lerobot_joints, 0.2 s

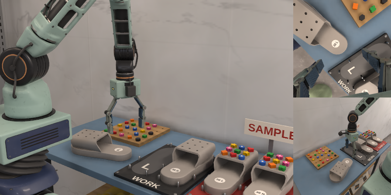R joints 62 39 57 132 -56 40 -31, 369 -77 123, -1 -1 -100, 93 -37 0, 115. Torso joints 418. Base. Camera -497 -849 536, 76 60 -25, 61 -79 -1
{"j1.pos": 62.1, "j2.pos": 38.7, "j3.pos": 57.4, "j4.pos": 132.4, "j5.pos": -56.4, "j6.pos": 39.7, "j7.pos": -30.6, "grip.pos": 83, "t1.pos": 417.6, "forward.pos": 0.0, "left.pos": 0.0, "turn_left.pos": 0.0}

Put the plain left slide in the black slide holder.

{"j1.pos": 59.2, "j2.pos": 38.8, "j3.pos": 59.1, "j4.pos": 135.0, "j5.pos": -58.7, "j6.pos": 39.2, "j7.pos": -32.1, "grip.pos": 83, "t1.pos": 417.2, "forward.pos": -0.2, "left.pos": 0.2, "turn_left.pos": 0.0}
